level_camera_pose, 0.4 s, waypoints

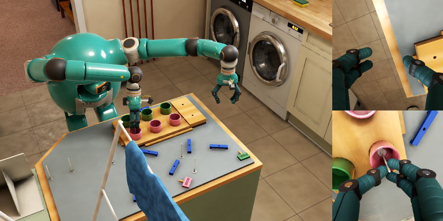R -161 1020 1187, -6 97 -22, 22 -20 -96, 0, tips 0 -8 145, 12 8 147, -12 4 147. L 250 969 1294, 2 100 -1, -100 2 -9, 48, tips 0 33 145, 12 -32 146, -12 -32 146. Base. Camera 1120, -1 62 78, 100 2 0
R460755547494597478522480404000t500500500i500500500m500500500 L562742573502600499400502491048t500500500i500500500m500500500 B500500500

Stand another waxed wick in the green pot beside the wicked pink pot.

R460747546494597478522480404020t500489500i500511500m500515500 L545742556509600499400509504032t500491500i500508500m500508500
